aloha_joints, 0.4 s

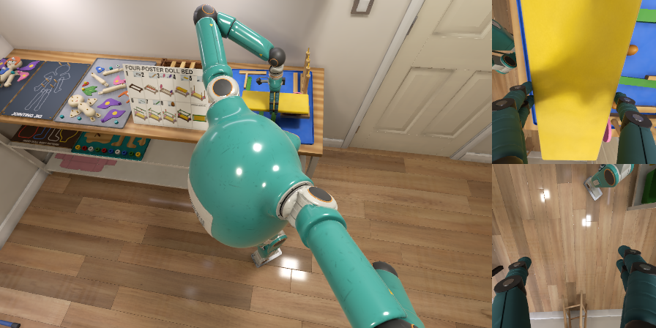R joints 64 133 -113 143 69 -36 -21, 112 -456 64, 1 1 -100, 64 77 1, 126, tips 0 -75 146, 12 74 147, -12 74 147. L joints 107 98 -110 133 -88 66 106, 320 329 147, 0 0 -100, 60 80 0, 121, tips 0 71 147, 12 -67 148, -12 -68 148. Torso joints 474. Base. Camera -199 -364 1024, 22 46 -86, 85 -52 -5
[1.873, 1.706, -1.925, 2.329, -1.536, 1.145, 1.856, 0.96, 0.000, 0.071, 0.147, 0.012, -0.067, 0.148, -0.012, -0.068, 0.148, 1.124, 2.322, -1.971, 2.504, 1.200, -0.636, -0.370, 1.00, 0.000, -0.075, 0.146, 0.012, 0.074, 0.147, -0.012, 0.074, 0.147, 0.474, 0.000, 0.000, 0.000]

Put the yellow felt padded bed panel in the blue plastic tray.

[1.753, 1.341, -1.912, 2.336, -1.740, 1.033, 2.276, 0.83, 0.000, 0.065, 0.149, 0.012, -0.063, 0.149, -0.012, -0.062, 0.149, 1.124, 2.325, -1.971, 2.504, 1.201, -0.634, -0.373, 1.00, 0.000, -0.075, 0.146, 0.012, 0.074, 0.147, -0.012, 0.074, 0.147, 0.474, 0.000, 0.000, 0.000]
